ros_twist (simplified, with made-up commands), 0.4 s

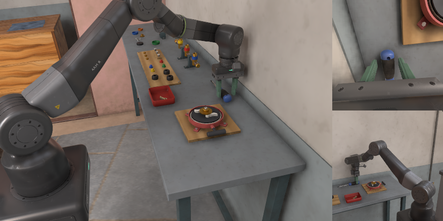R 711 262 33, 0 0 -100, -100 3 0, 50. Base. Camera 309 -584 542, 15 83 -53, 97 -22 -6

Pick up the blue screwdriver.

twist: {linear: {x: -0.001, y: -0.001, z: -0.040}, angular: {x: 0.00, y: 0.00, z: 0.00}}
gripper: {position: 0.050}
cmd_vel: {linear: {x: 0.000, y: 0.000}, angular: {z: 0.000}}
